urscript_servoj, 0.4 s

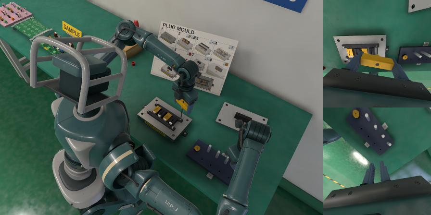R joints 130 75 -108 104 -75 109 -46, 381 -401 182, -1 0 -100, 97 -24 -1, 16. L joints 122 2 -105 84 -55 82 77, 401 -68 156, -1 -1 -100, 2 -100 1, 75. Torso joints 260. Base. Camera -48 -517 944, 37 49 -79, 82 -57 2
servoj([2.2720, 1.3175, -1.8791, 1.8226, -1.3073, 1.8965, -0.8058]) # right
rq_move(218) # right
servoj([2.1329, 0.0286, -1.8252, 1.4707, -0.9674, 1.4236, 1.3460]) # left
rq_move(80) # left
set_torso([0.260])
set_base([0.000, 0.000, 0.0000])

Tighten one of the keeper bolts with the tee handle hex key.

servoj([2.2327, -0.0092, -1.9442, 1.4678, -0.8458, 1.3372, 2.1151]) # left
rq_move(102) # left
